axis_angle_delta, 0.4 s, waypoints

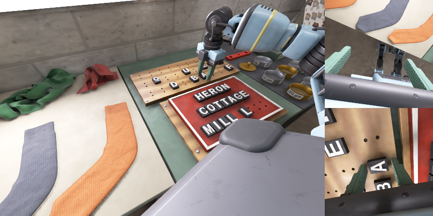R 501 -511 835, 0 -1 -100, -98 19 0, 50. L 378 210 1134, 0 0 -100, 0 -100 0, 110. Base. Head -38 48. Camera 216 -48 1171, 53 -41 -74, -61 -79 0

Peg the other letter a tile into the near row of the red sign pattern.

right position: 0.1 0.0 -0.2; rotation: 0.32 -0.93 0.20 0.1; gripper: 2.7
left position: 0.0 0.0 0.0
base: 0.0 0.0 0.0
